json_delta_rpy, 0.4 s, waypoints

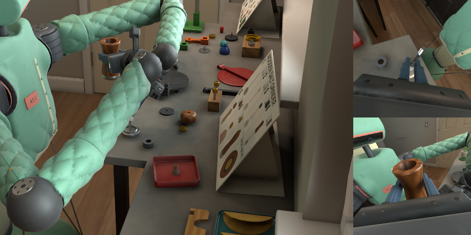R 418 -34 300, -68 70 -19, 72 70 0, 48. L 459 15 87, -40 -59 -70, -83 56 0, 12. Camera 902 -1561 1020, -16 85 -50, 98 19 2

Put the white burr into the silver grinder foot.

{"right": {"position": {"x": 0.2, "y": 0.1, "z": 0.0}, "rotation": {"roll": 0.1, "pitch": 0.0, "yaw": 0.1}, "grip": 0.34}, "left": {"position": {"x": 0.0, "y": 0.0, "z": -40.0}, "rotation": {"roll": 0.1, "pitch": -0.2, "yaw": 0.1}, "grip": 0.07}}
